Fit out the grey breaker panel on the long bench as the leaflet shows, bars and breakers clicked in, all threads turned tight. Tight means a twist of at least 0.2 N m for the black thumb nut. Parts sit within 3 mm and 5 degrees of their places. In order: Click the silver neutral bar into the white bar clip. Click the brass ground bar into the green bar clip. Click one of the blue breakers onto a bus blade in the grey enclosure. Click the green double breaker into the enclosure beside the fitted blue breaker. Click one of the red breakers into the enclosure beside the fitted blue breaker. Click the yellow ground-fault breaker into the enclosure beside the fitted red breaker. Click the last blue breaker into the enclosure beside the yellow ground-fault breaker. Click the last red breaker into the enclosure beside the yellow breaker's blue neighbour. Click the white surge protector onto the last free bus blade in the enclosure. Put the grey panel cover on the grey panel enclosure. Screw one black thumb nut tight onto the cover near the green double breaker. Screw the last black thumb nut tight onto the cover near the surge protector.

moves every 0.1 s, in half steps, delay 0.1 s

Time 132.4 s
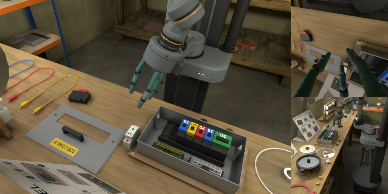C541 R499611378465594495582533546062e529517436

R416506558479502492500
R415504560479502492500e465502582
R416504558478502490500e461500574
R416506558478502490500e464498563
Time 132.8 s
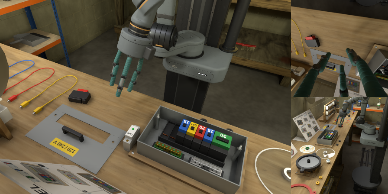C541 R481612391471594481585535539062e523518455

R416504558478502490500
R416504558478502490500
R413502559478502490500
R413504559477502492500
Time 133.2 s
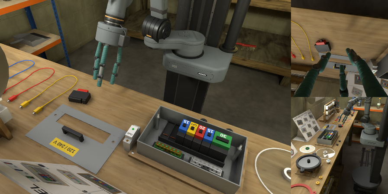C541 R463614403478591466589533532062e514517467

R416512556478502490500
R424522550478502490500
R454534525478502490500
R483540502479502492500
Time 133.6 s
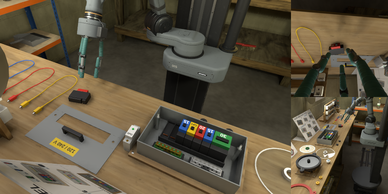C541 R445616415485587452592530526062e501521475

R500526494487502496500
R503510497
hold
hold
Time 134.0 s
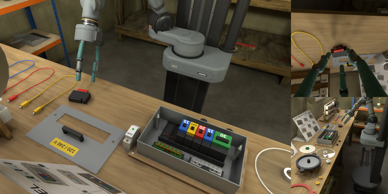C541 R443622416487582444593529521062e494524476

hold
hold
R496514491
R493530481501498498500
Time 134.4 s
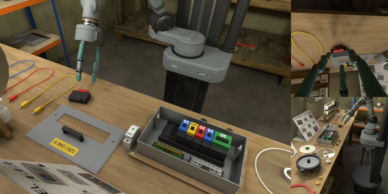C541 R443622416487582444593529521062e494524476

R492534477
R493530479
R497524482499500502500
R497518487
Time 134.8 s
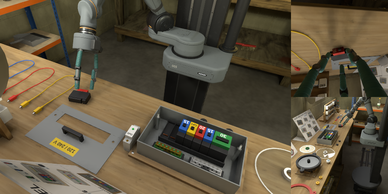C541 R441630411488582444593528522062e488528472

R498512491
R499506496
R501502498
hold
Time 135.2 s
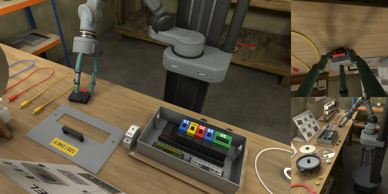C541 R441632409488582444593529522062e487529471

hold
R500500500500500500480
hold
hold
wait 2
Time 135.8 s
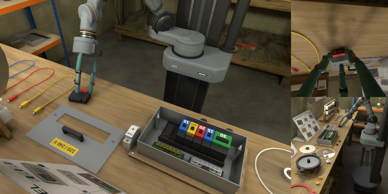C541 R441632409488582444593529522053e487529471

hold
hold
hold
hold
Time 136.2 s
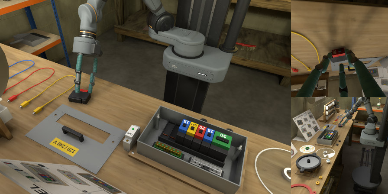C541 R441632409488582444593529522052e487529471

hold
R500478500
R501456498501500498500
R504446495506506485500
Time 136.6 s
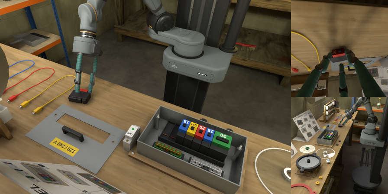C541 R441630409488582444593529522051e488528471

R507452491512512472500
R514464485517514467500
R524474480517516467500
R532486474519516470500
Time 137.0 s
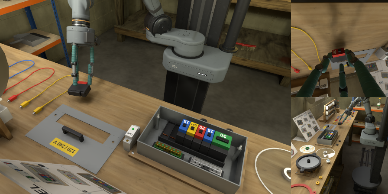C541 R443620407499587451598511517051e489525467

R535496470519516470500
R538502469519516470500
R538504469519516470500
R539504471521516470500
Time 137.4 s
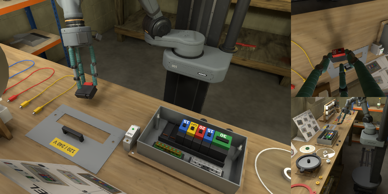C541 R450618401514592463599487505051e487526457

R539506471520516472500
R540506469520516472500
R539504471522516473500
R539506471524514473500
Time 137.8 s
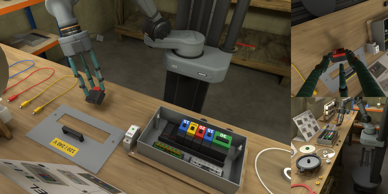C541 R460619394532592476593464487051e481531443

R539506471523514475500
R539506471525516476500
R541506472525516476500
R541506472525514476500
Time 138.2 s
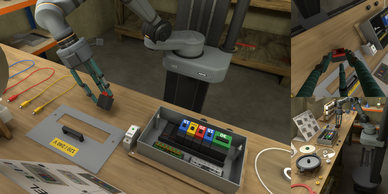C541 R467620389545588487584453471051e478536433

R541506472527514476500
R540506474529514479500
R543506472529514479500
R545506473529512479500
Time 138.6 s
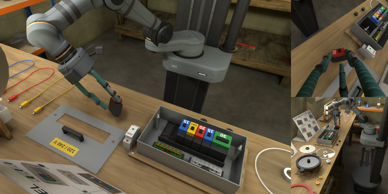C541 R477622382561580501569448450051e474547418

R542508474529512479500
R540508476531512479500
R535508479531512479500
R530514483532510482500
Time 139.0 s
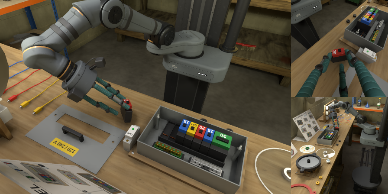C541 R485623378571569511558451435051e473555410

R524520488530508483500
R515518492518506488500
R505512497
R499504502
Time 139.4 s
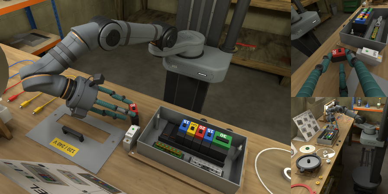C541 R490627375580557519548459422051e471568401

R499502502500500500510
R500504500
hold
hold
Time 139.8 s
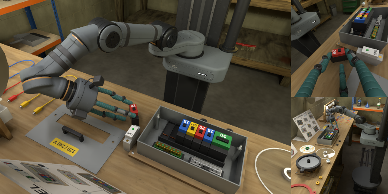C541 R490628375580557519548459422059e471568401

hold
hold
R494480498
R490464497501500502500
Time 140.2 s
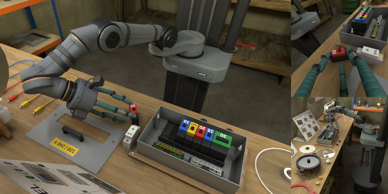C541 R490628375580557519548459422062e471568401

R494468498510508509500
R502484501519516515500
R508490502524522519500
R508490502524522519500
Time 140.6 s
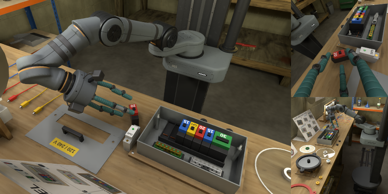C541 R489622375576562518544470415062e473564402

R508490502522522518500e518462517
R508492502522524518500e518462517
R507490504522526518500
R508490502522526518500
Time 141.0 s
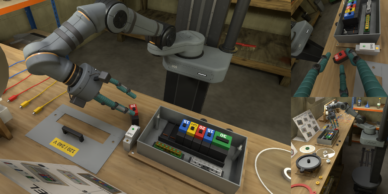C541 R491620375570569516531491405062e477554405

R508492500519524520500
R508492502519524520500
R510492503518526517500
R510492503518528517500
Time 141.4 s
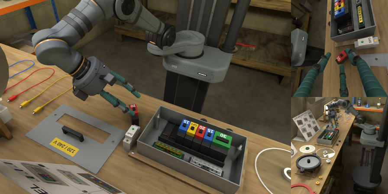C541 R493618376562577515513509401062e482546408

R510492503518528517500
R510494503517528519500
R510500501516528519500
R510504503514526516500
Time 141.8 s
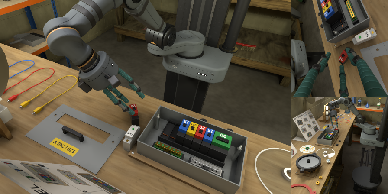C541 R495617376554583513489522403062e488538411

R506504502508518508500
R502502501503506503500
hold
hold
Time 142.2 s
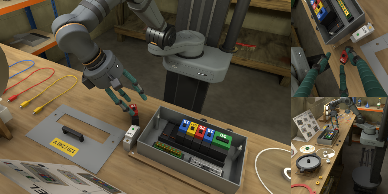C541 R496618376550586512478526406062e492535413

R506514502500502500500
R512524503
R512520503500502500500
R506510500
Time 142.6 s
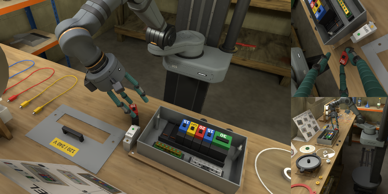C541 R497621377551585512477526406062e492535413

R502504501
hold
hold
R500500500500500500480
hold
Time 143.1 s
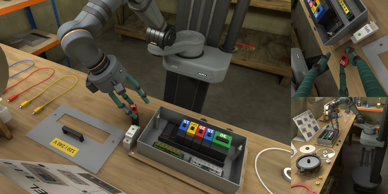C541 R498622377550586511477526406062e492535413

hold
hold
hold
hold
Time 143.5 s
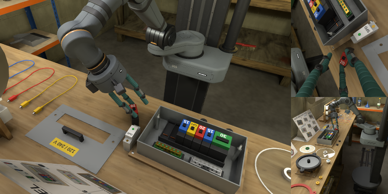C541 R498622377550586511477526406052e492535413

hold
hold
hold
hold
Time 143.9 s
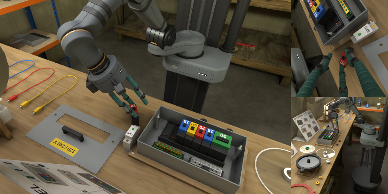C541 R498622377550586511477526406051e492535413

R500478500
R500452500500502500500
R500424500499512502500
R504406499499524504500
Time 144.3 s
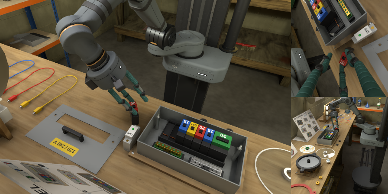C541 R498617377550586511476526406051e493533414

R514402494499530504500
R530410483499530502500
R555440467502528501500e536478520
R577470453502530499500
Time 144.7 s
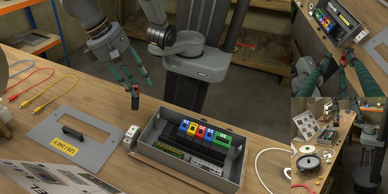C541 R501597375549587500457524413051e500526423

R587490447501530498500
R590498446498530499500
R589508448499530498500
R582520452497530497500
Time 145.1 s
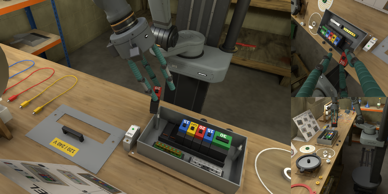C541 R518593364548587490439525425051e510522424

R558550464497530497500
R531576477497528495500
R509576490499518496500
R499560498500508500500
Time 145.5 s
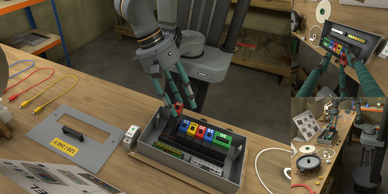C541 R532603356547586478425526439051e518520424

R498534501
hold
hold
hold
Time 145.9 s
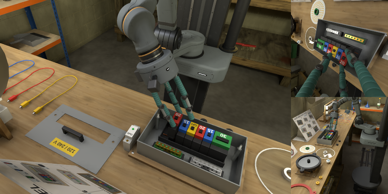C541 R532611356546586477423526442051e517521422

R503502497
R505504495
R505508497
R502512499
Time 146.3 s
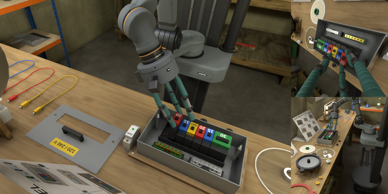C541 R532612355546586477423526442051e517521422

R500512500
R500510500
R500510500
R500510500
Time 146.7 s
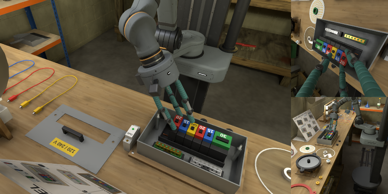C541 R533614355546586477423526442051e517521421

R500506500
hold
hold
R500508500501500502500
R500514500
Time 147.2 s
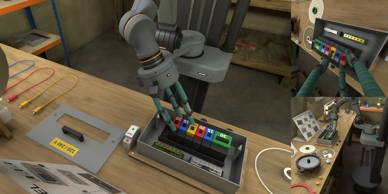C541 R533615355546586477423526442051e517521420

R500518500
R498524499501498502500
R498526499503498503500
R500528500
